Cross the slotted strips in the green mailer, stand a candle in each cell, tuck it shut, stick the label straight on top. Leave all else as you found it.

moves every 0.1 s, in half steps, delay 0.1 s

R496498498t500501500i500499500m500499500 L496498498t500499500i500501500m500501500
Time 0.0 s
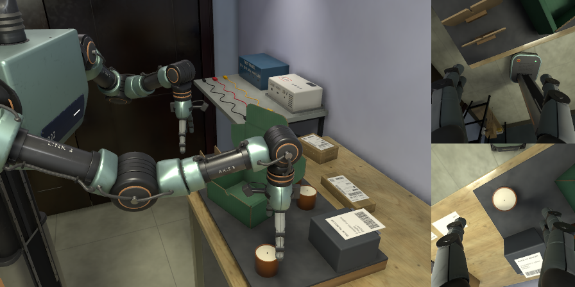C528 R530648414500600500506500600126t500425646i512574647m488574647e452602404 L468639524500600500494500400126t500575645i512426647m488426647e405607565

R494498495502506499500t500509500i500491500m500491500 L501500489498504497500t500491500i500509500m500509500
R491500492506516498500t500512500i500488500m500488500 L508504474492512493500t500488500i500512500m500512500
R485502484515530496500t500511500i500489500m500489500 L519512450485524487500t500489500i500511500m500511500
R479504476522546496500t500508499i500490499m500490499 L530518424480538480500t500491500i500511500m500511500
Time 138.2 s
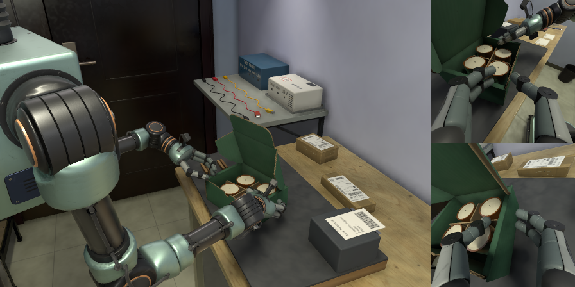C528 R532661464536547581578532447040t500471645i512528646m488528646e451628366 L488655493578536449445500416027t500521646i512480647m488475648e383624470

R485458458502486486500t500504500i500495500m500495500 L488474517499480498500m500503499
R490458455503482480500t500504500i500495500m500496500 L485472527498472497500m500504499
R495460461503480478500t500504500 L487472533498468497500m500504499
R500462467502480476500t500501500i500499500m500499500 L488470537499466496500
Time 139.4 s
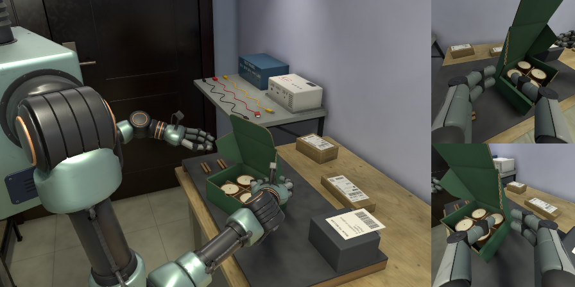C528 R534639454524531592597500474026t500478646i512521647m488521647e460628348 L488638512595531496495500400026t500522646i512479647m488478647e371626464

L497498500
hold
hold
hold
L500500497
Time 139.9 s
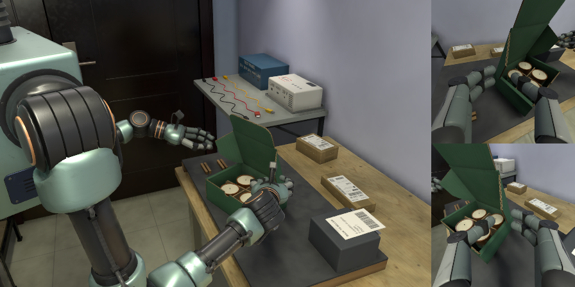C528 R534639454524531592597500474026t500478646i512521647m488521647e459628348 L488638512595531496495500400026t500522646i512479647m488478647e371626465

R499498498
hold
hold
R500498503 L505498496
R502496509500500497500t500504500i500496500m500496500 L511498494500498500500t500495500i500505500m500505500
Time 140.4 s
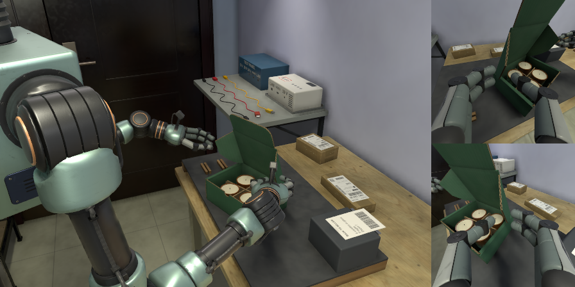C528 R534639454524531592597500474026t500478646i512521647m488521647e459628348 L488638512595531496495500400026t500522646i512479647m488478647e371626464

R506496518t500505500i500495500m500495500 L519498495t500494500i500506500m500506500
R508496524t500505500i500495500 L525498496500498500500m500506500
R508496527t500501500i500499500m500499500 L529498498500498500500t500496499i500503499m500503499
R506498524t500504499i500497499m500497499 L526498498t500493497i500505498m500505498
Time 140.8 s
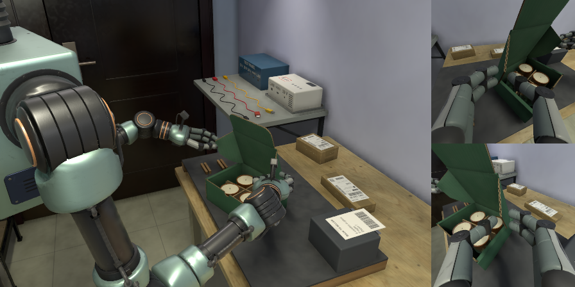C528 R536638458525531592597499474017t500482646i512517647m488517647e460628352 L493638511595531497497500400016t500517646i512484647m488484647e375627463

R503498518t500502500i500498500m500498500 L519496498t500499500i500501500m500502500
R501498512t500503499i500497499m500498499 L512496496
Rt500505498i500496499m500496499 Lt500503501m500499501
Rt500501500i500499500m500499500 L500498497
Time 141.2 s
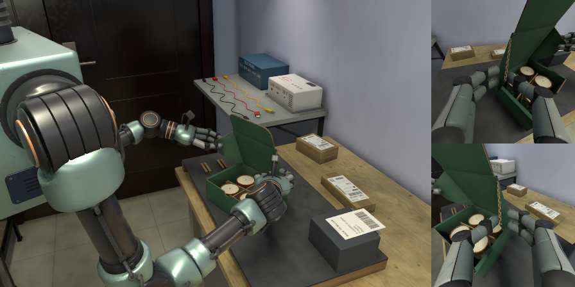C528 R537639462525531592597499474013t500485645i512514646m488515646e461627357 L497638511595531497497500400012t500514645i512486647m488486647e380627462

Rt500503499i500498499m500498499
Rt500502501i500497501m500497501 Lt500495500i500505500m500505500
Lt500495500
Rt500502501 Li500505500m500506500
Rt500503500i500496500m500496500 Lt500495500i500506500m500506500
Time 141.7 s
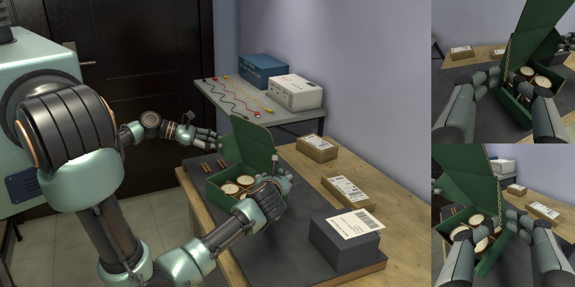C528 R537638461525531592597499474006t500488645i512511647m488511646e461627357 L497638511595531497497500400006t500512645i512489647m488489647e380627462

Rt500504500i500495500m500495500 Lt500495500i500505500m500501500
Rt500504500i500495500m500495500 Lt500499500i500503500m500502499
Rt500499500i500499500m500499500 Lt500497498i500502499m500505498
Rt500503498i500498499m500497498 Lt500494496i500503497m500509496
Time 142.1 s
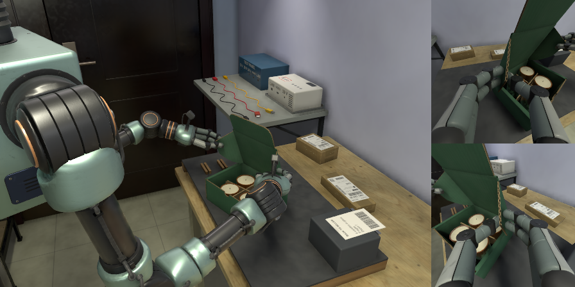C528 R537638461525531592597499474001t500490646i512507647m488509648e461627357 L497638511595531497497500400002t500510646i512493647m488489648e380627462

Rt500507497i500496498m500495497 Lt500493496i500504497
Rt500508496i500496497m500494497 Lt500492497i500504498m500509497
Rt500508497i500496498 Lm500508497
Ri500496498m500494498 Li500503499
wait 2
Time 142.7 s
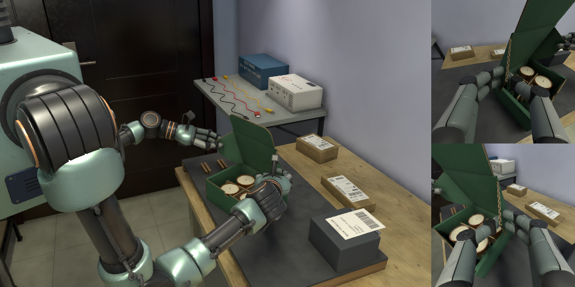C528 R537638461525531592597499474000t500491645i512507646m488509647e461627357 L497638511595531497497500400000t500509645i512494646m488491647e380627462

hold
hold
R498496497 L496496498
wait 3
R494496499t500509496i500494498m500491497 L498498494500498500500t500490495i500504498m500511495
R491498502m500491496 L499498488500496500500t500489495
R486498505i500493497 L501500479500492500500i500505498
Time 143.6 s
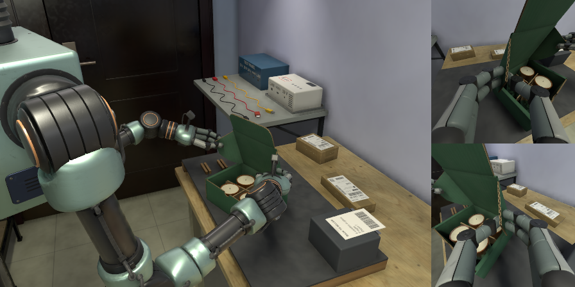C528 R536638462525531592597499474000t500491645i512507646m488509647e460628357 L497638510595531498498500400000t500509645i512494646m488491647e380627460

R482498506501502502500t500510495m500491496 L505502474500488500500
R481500507 L507502470499486498500
R479502509502502499500 L507504470499488498500
R479504512503502498500 L507504470499490498500
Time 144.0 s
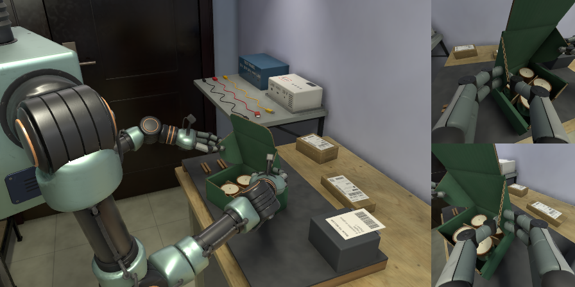C528 R533639463526531592596500473000t500491645i512508646m488508646e458628359 L498639506595530506506500400000t500509645i512493646m488492646e381628453

R477506510504502499500m500493497 L506506472500492497500m500508497
R477510510504500499500 L506510472501494494500
R476514508506500498500m500495498 L504514472501498494500
R476520506508498497500t500511495m500493497 L500522474501500492500
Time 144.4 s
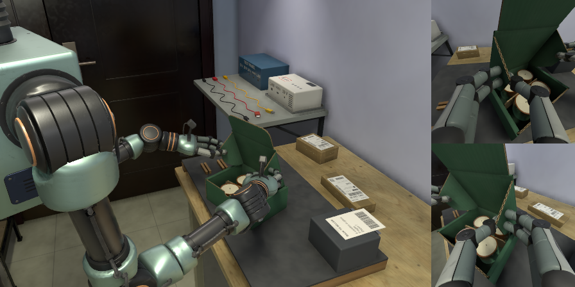C528 R529640465529526592595499470003t500490646i512512647m488508646e451628360 L499640501596527513514500401003t500510646i512488647m488492647e382628442

R477528503510496497500 L497528477500502490500i500513496m500509496
R479532496510496497500 L493532481501504489500
R479534493510496497500 L490534480500506487500
R484534492512494496500 L488534484500506487500
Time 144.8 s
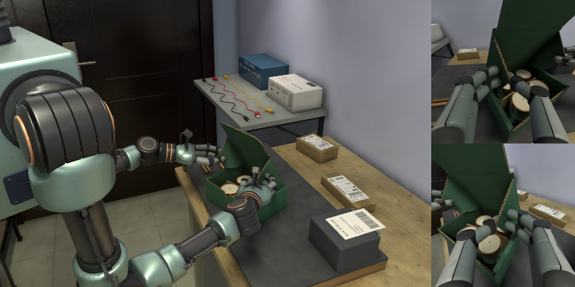C528 R526645464530519593595499469005t500490646i512514648m488510646e448628359 L498645498597519515515500401005t500510646i512486648m488490647e380628439

R485532491513494497500 L489534486500506487500
R490530490510494497500 L488532491501506489500
R494528489509496498500 L489528496501504492500
R498522491 L492520499501504494500
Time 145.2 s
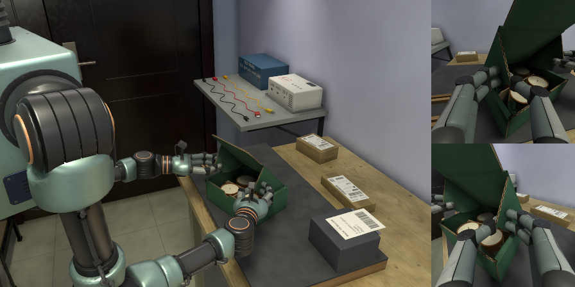C528 R525650461530510595595499470004t500490645i512513648m488510647e447628356 L495650497599510514514500401004t500509646i512487648m488490647e377628440

R499516493503498500500 L492516499
L496508498499504498500t500490495i500511496m500513495
R499504498500496500500i500490496m500489496
R499502498 L499502498
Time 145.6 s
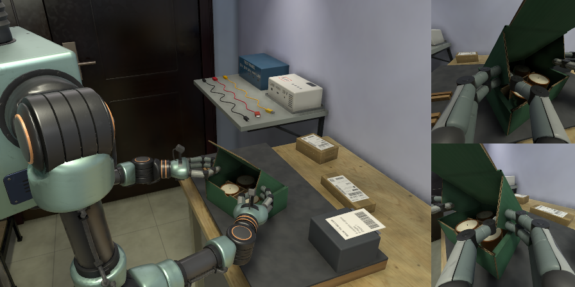C528 R525653460530507595595499470003t500491645i512511647m488510647e448629355 L494653497599507514514500401003t500509645i512489647m488490647e376628441

hold
L499498498500500500500
hold
hold
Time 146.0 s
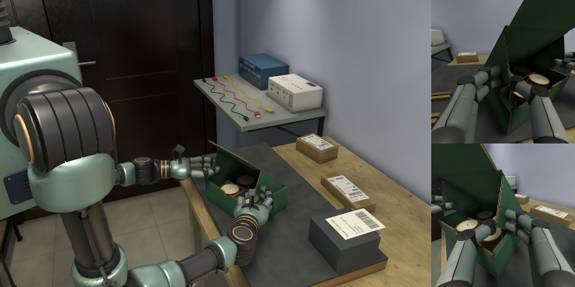C528 R525653460529507595596499471003t500490645i512511647m488510647e448629355 L494653497599507514514500401003t500509645i512489647m488490647e376628441

hold
L499498498500500500500
hold
hold
hold
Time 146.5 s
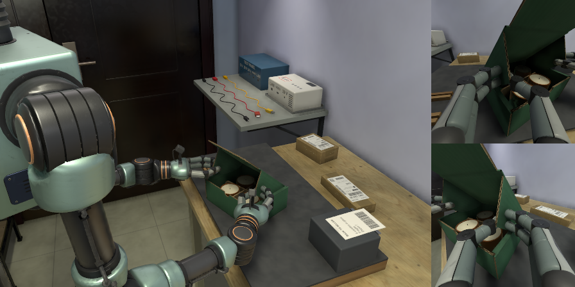C528 R525652460529507595596499471003t500490645i512511647m488510647e448629355 L494653497599507515515501401003t500509645i512490647m488490647e376628440

Li500509497m500512496
Lt500495498i500504499m500506498
Lt500501500i500499500m500499500
Lt500502500i500498500m500498500
Lt500503500i500497500m500497500
Lt500503500i500496500m500496500
Lt500505500i500495500m500495500
Ri500491497m500489495 Li500497499m500496499
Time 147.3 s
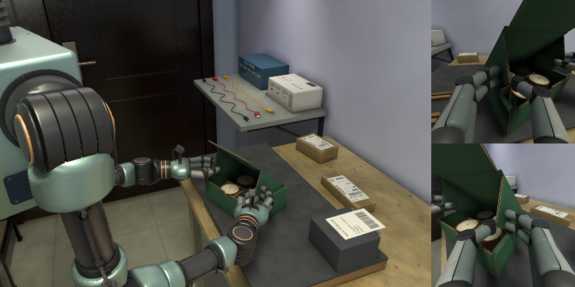C528 R525653460529507595596499471003t500490645i512511647m488510647e448629355 L494653497599507515515500401010t500513646i512486648m488486647e376628440

Li500499499m500498499
hold
Lt500501500
L496500498500502500500t500509500i500491500m500492500
L494502495498504501500m500491500
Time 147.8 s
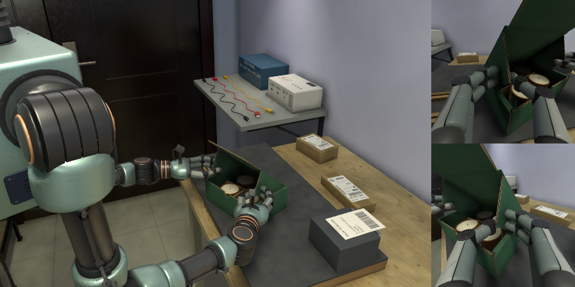C528 R525653460529507595596499471003t500490645i512511647m488510647e448629355 L494653497599507514514500401018t500518646i512483647m488483646e376628440

L488502491t500508500
L483498488
L478496484
L475496481
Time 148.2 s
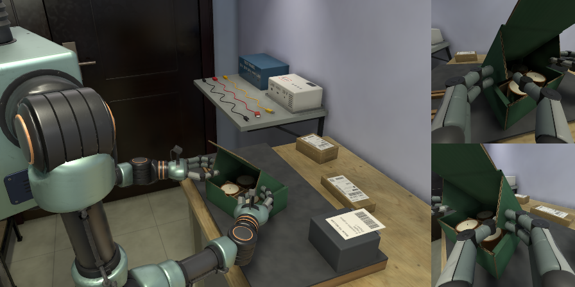C528 R525653460529507595596499471003t500490645i512511647m488510647e448629355 L491653495599508513513500401033t500526646i512475647m488475646e374628440

L474494482
L474494482
L473494488
L472492494
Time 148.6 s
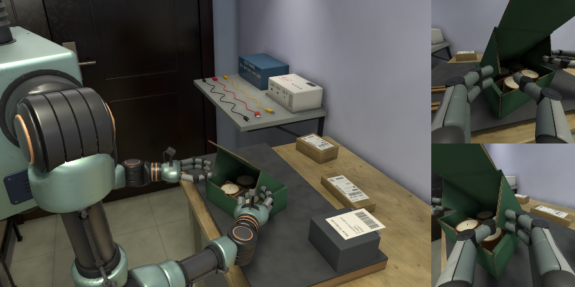C528 R525653460529507595596499471003t500490645i512511647m488510647e448629355 L487652492599508513513500401034t500526646i512475647m488475646e370628436

L476494498
L483494501
L488496501
hold
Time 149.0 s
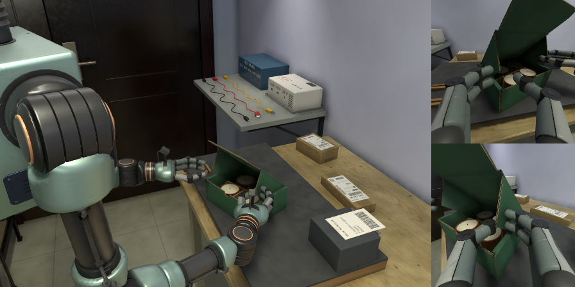C528 R525653460529507595596499471003t500490645i512511647m488510646e448629355 L482651491599508513513500401034t500526646i512475647m488475646e365627435

hold
L499498498500502500500
L498490504501504502500t500509500i500491500m500491500
L496478511501508504500t500514500i500486500m500486500
L493460518502516509500
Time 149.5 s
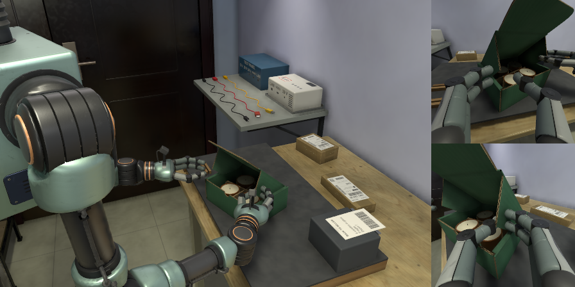C528 R525653460529507595596499471003t500490645i512511647m488510646e448629355 L482651492599508511512500401036t500527646i512474647m488474646e364628436

L490442526503522513500
L489430531504526515500m500497500
L490422533504530515500i500499500
L492418529503530518500
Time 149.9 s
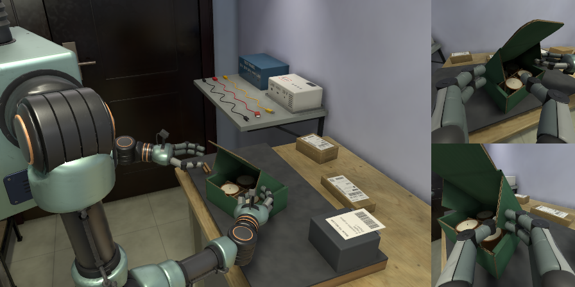C528 R525653460529507595596499471003t500490645i512511647m488510646e448629355 L480640496599516498498502400061t500539646i512462647m488462646e361628448

L497420522505528519500
L507420515509528521500
L517424512510528523500
L532432506512526521500
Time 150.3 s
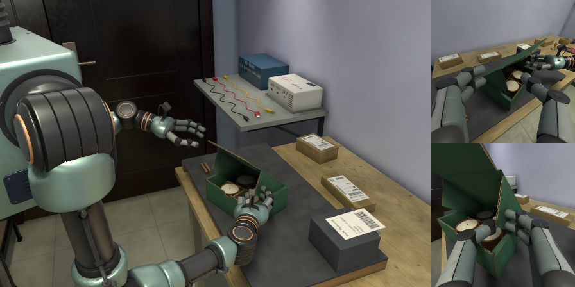C528 R525653460529507595596499471003t500490645i512511647m488510646e448629355 L480625501593530479477504403061t500540646i512462647m488462647e362625468

L546444500512526521500
L557460492513526520500
Ri500492498m500488495 L564474488513528517500
L567494481515528516500
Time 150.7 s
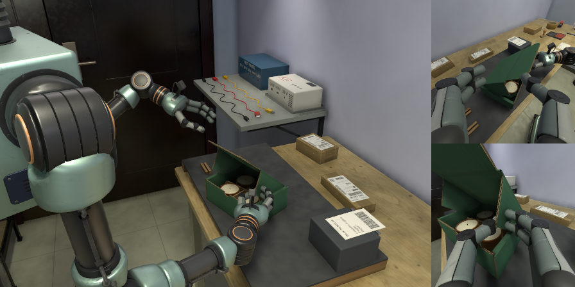C528 R525653460529507595596499471003t500490645i512511647m488510646e448629355 L488614501582546466459507409061t500540646i512462647m488462647e383621478

L564506475514528515500
L557516469513522513500
L549520465511518511500
L534522466508512507500
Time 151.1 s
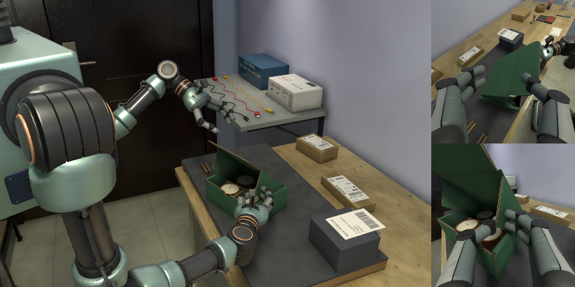C528 R525653460529507595596499471003t500490645i512511648m488510646e448629355 L503615496568558456440509420061t500540646i512462647m488462647e408614475

L520520470
L509516475
L502510483
L501502492502500499500
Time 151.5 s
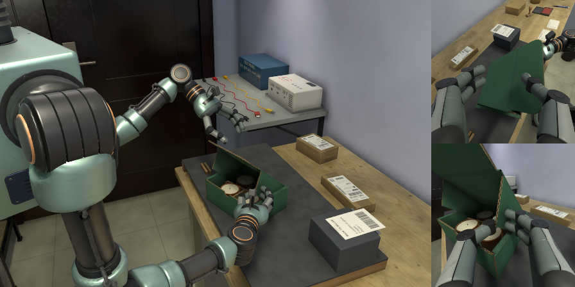C528 R525653460529507595596499471003t500490645i512511648m488509646e448629355 L507619491565561454437510423061t500540646i512462647m488462647e411614471

L499500498
hold
hold
hold
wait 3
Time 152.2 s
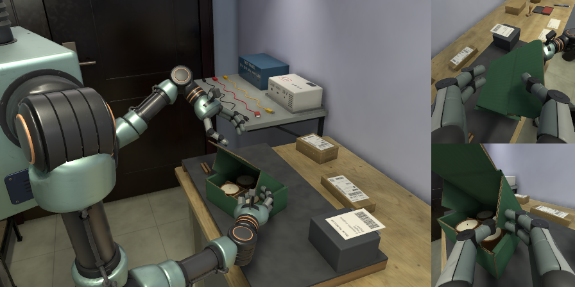C528 R525653460529507595596499471003t500490645i512511648m488509646e448629355 L507620490565561455437511423061t500540646i512462647m488462647e412614470

L494502499
L491504495
L485508491498500501500
L482512486
L481516485
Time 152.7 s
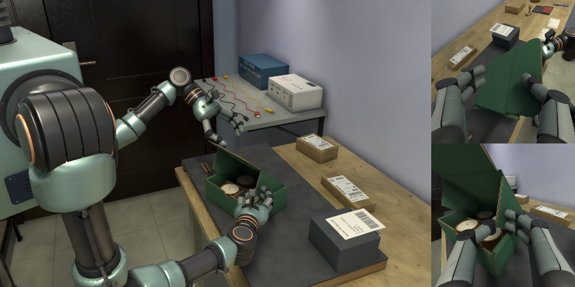C528 R525653460529507595596499471003t500490645i512511648m488509646e448629355 L505621489565561454437510423061t500540646i512462647m488462647e410616468

L481520485
L485524487t500502500
L486528488
L488530491t500504500
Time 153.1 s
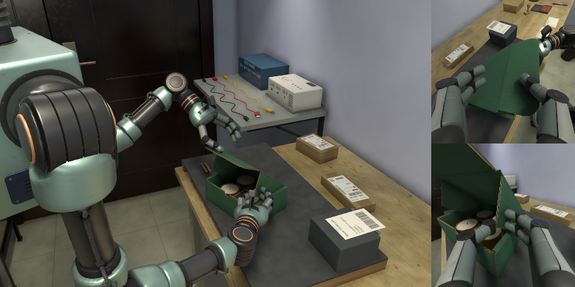C528 R525653460529507595596499471003t500490646i512510648m488509646e448629355 L503625486565561454437510423058t500537645i512462647m488462647e407618466

L491534495501500502500
L496534498t500505500
L498534501t500505500
L502532503t500505500
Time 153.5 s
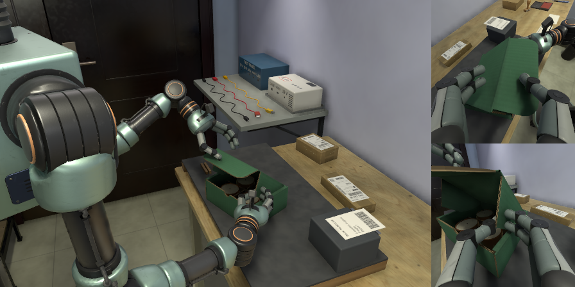C528 R525653460529507595596499471003t500490646i512510648m488509646e448629355 L502631485565561455437510423059t500538645i512462647m488462647e405619464

L505532506
L509530508t500504501
L511528511
L513522513t500501501
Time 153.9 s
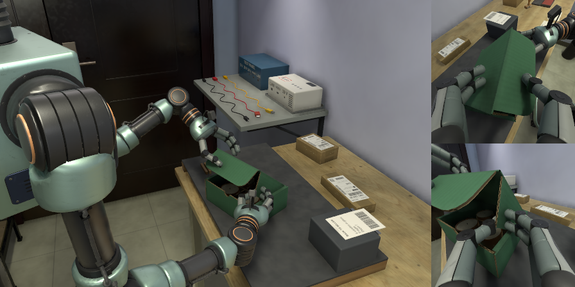C528 R525653460529507595596499471003t500490646i512510648m488509646e448629355 L504637487565561454437509423063t500542645i512462647m488462647e405619465

L514520512
L513516510t500497500i500503500m500503500
L508512507t500493500i500505500m500505500
L504506505t500493499
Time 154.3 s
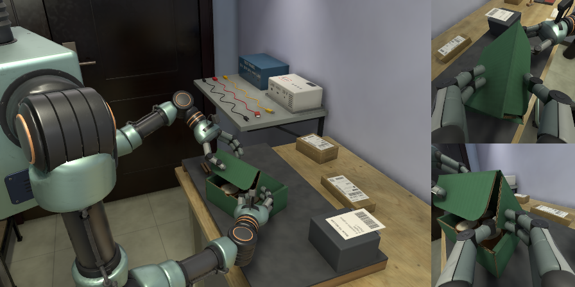C528 R525653460529507595596499471003t500490646i512510648m488509646e448629355 L506640489565561454437509423064t500543646i512462647m488462647e407618467

Lm500503500
hold
hold
Rt500505498i500496499m500494498 Lt500498500i500499500m500501500
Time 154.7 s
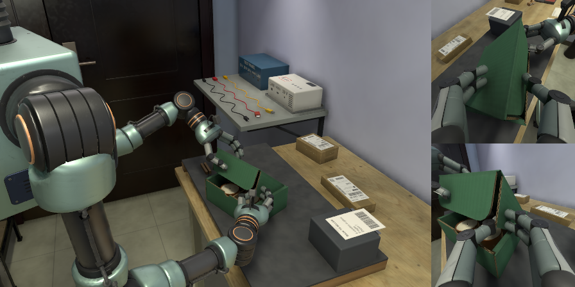C528 R525653460529507595596499471003t500490646i512510648m488509646e448629355 L507641489565561455437510423059t500541645i512466647m488464646e407618467

Rt500499500i500499500m500499500 Lt500499500i500498500
Rt500498500i500502500m500502500 Lm500499500
Rt500498500i500503500m500503500 Lt500499500i500498500
Rt500497500i500504500m500504500 Lt500499500i500498500
R498498501500500500500
Rm500501500 Lt500499500
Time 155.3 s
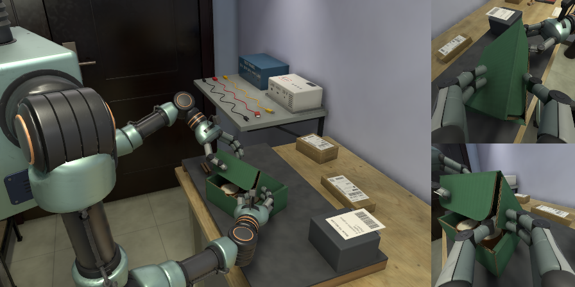C528 R525653460528508596596499472009t500487646i512513648m488512647e449629355 L506641489565561455437510423061t500542645i512464647m488463646e407618467

Ri500501499
R498500497t500498500i500502499m500502500 Lt500497500m500501500
R494500495 Lt500495500i500502500m500502500
R489500489
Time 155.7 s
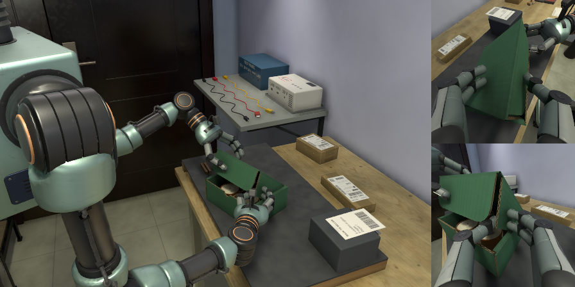C528 R525653460529508596596499471013t500484646i512515647m488514647e448629355 L507641490565561454437510423062t500543645i512464647m488463646e407618467

R482498483
R480498477m500501500 Lt500496500
R480496475 Lt500498500i500499500m500501500
R484496469
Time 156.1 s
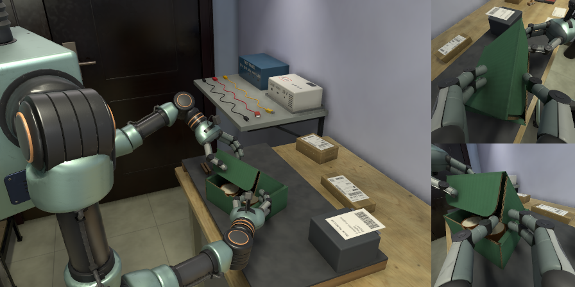C528 R521653456529508596596499471016t500483646i512516647m488516647e446628352 L506641489565561454437510423061t500542646i512465647m488463646e407618467

R491494462 Lt500499500i500498500
R502490453t500496500i500504500m500504500 L500500500m500500501
R512486447 L499502498502498499500t500499500
R520480447 L498506497506498495500t500498500
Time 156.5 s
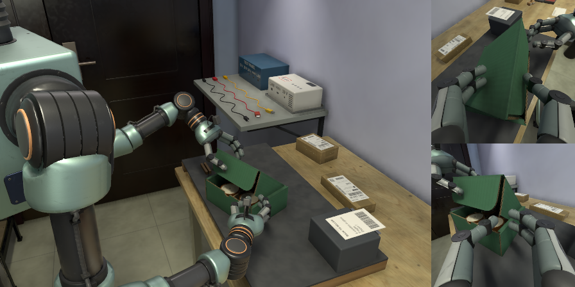C528 R521652448529508596596499471019t500482646i512518647m488517647e444628345 L506641489565561454437510423062t500542646i512464647m488463647e407618467

R524476449 L495512496509498493500t500496500i500501500m500502500
R523478457 L494518495513500490500t500495500i500502500m500503499
R517484467 L494520495514500489500t500494500
R509492483 L492522493513500487500t500495500
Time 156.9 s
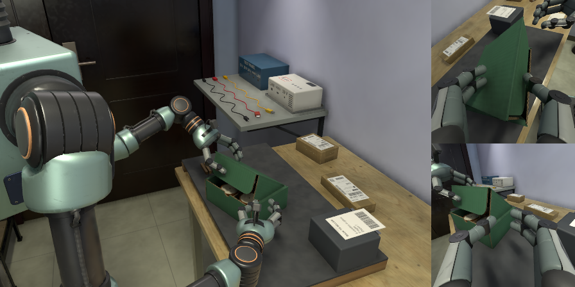C528 R526647438528508596596500472024t500479646i512520647m488520647e450626332 L505644488569560460438520424060t500542646i512465647m488464646e403620463

R502496493 L491522495515498486500t500497500i500500499m500501500
L491522495516498488500t500499500i500499500
L491522495516500488500m500499500
R498498501 L492520493516500488500t500500499i500498500
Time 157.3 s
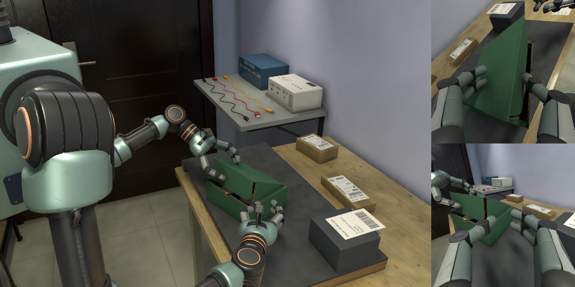C528 R526647437529508596596500471024t500479646i512520647m488520647e450625331 L504648487573558465440531426060t500541646i512465646m488464646e400623459

L491518495516500488500t500499500
L492514496513500490500t500499500
L495512496508500491500t500497500i500501500m500501500
L496506498505500494500t500494500i500503500m500504500
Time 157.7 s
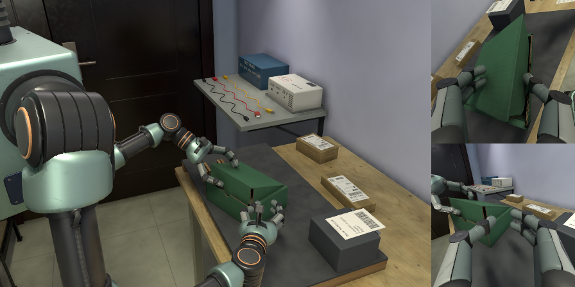C528 R526647437529508596596500471024t500479646i512520647m488520647e450625331 L503651486577556470443542430063t500543645i512463646m488462646e396625454

Lt500491500i500505500m500506500
hold
hold
Lt500496500
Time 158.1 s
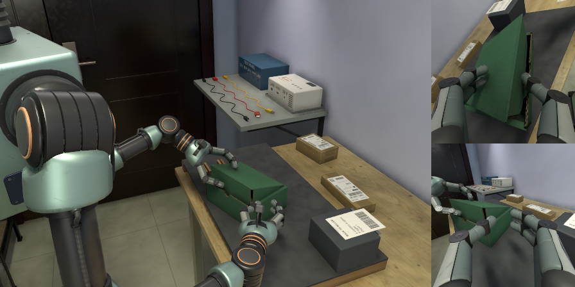C528 R526647437529508596596500471024t500479646i512520647m488520647e450625331 L503652486579555471444545431057t500539646i512468646m488463647e395625453

Lt500498500i500499500m500504500
hold
Lt500499499m500503500
Li500499500
Li500499500
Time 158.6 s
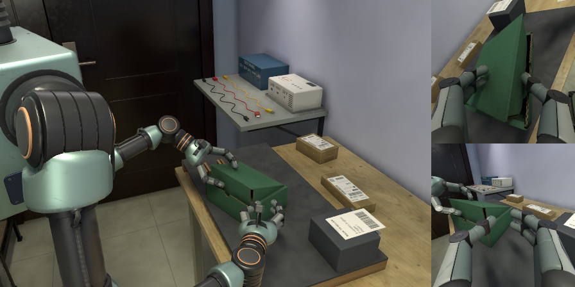C528 R526647437529508596596500471024t500479646i512520647m488520647e450625331 L503652486579555471444545431058t500540646i512467646m488463647e395625453

Lt500498500m500503500
Li500499500
Lt500499500m500502500
Lt500499500m500501500
L499500498497500502500t500501500m500499500
